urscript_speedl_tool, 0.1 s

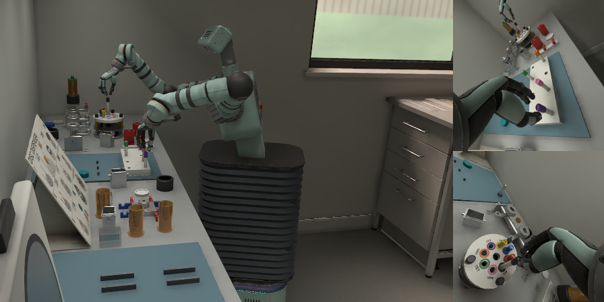R -503 520 2245, 0 100 0, -82 0 -58, 8, tips 13 29 105, 20 49 105, 5 50 105. L -258 598 1749, 0 100 0, 71 0 -70, 26, tips 13 -20 104, 21 -58 106, 5 -58 105. Base. Camera 713, 2 32 95, 100 -6 0

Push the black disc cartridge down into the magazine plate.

speedl(in_tool([-0.003, 0.000, 0.003, 0.00, 0.00, 0.00]), a=5) # right
rq_move(237) # right
set_thumb([-0.001, 0.030, 0.006]) # right
set_index([-0.010, -0.011, 0.000]) # right
set_middle([-0.010, -0.012, -0.001]) # right
speedl(in_tool([0.000, 0.000, 0.000, 0.00, 0.00, 0.00]), a=5) # left
rq_move(174) # left
set_thumb([0.000, 0.000, 0.000]) # left
set_index([0.000, 0.000, 0.000]) # left
set_middle([0.000, 0.000, 0.000]) # left
set_base([0.000, 0.000, 0.00])
